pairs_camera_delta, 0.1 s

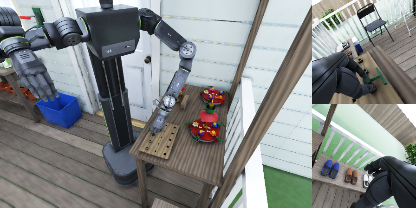R -329 -46 490, 0 78 63, 74 42 -53, 81, tips 13 -10 103, 18 89 104, 3 90 105, -11 90 102, -24 88 86. L -14 161 961, -25 72 64, 34 -56 76, 3, tips 13 -28 104, 14 -50 105, 6 -37 58, -8 -34 52, -17 -33 47. Base. Camera 774, 0 -78 -62

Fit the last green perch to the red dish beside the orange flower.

R: position x=+0 y=+0 z=+0 thumb thumb_x=+0 thumb_y=+0 thumb_z=+0 index index_x=+0 index_y=+0 index_z=+0 ring ring_x=+0 ring_y=+0 ring_z=+0 | L: position x=+34 y=-32 z=+0 rotation rx=+4.8 ry=-6.6 rz=-6.9 grip=-3 thumb thumb_x=+1 thumb_y=-10 thumb_z=-3 index index_x=+1 index_y=+10 index_z=-3 middle middle_x=+0 middle_y=+0 middle_z=-2 ring ring_x=+0 ring_y=+0 ring_z=-1 little little_x=+0 little_y=+0 little_z=-1 | base forward=+0 left=+0 turn_left=+0.0
